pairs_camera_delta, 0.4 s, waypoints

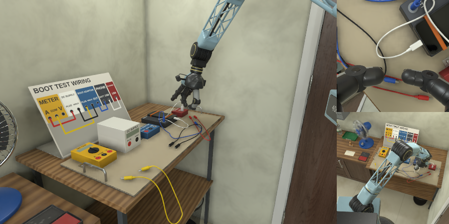R 95 -22 1157, -21 95 25, -38 -31 87, 23, tips 0 -24 158, 30 121 160, 0 22 160, -30 124 157. Base. Camera 452, 0 -95 -32

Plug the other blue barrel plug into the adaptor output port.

position x=+13 y=-2 z=+4 rotation rx=+2.1 ry=-17.4 rz=-9.1 grip=+1 thumb thumb_x=+0 thumb_y=+0 thumb_z=+0 index index_x=+0 index_y=+5 index_z=-5 middle middle_x=+0 middle_y=+0 middle_z=+0 ring ring_x=+0 ring_y=+0 ring_z=+0 | base forward=+0 left=+0 turn_left=+0.0
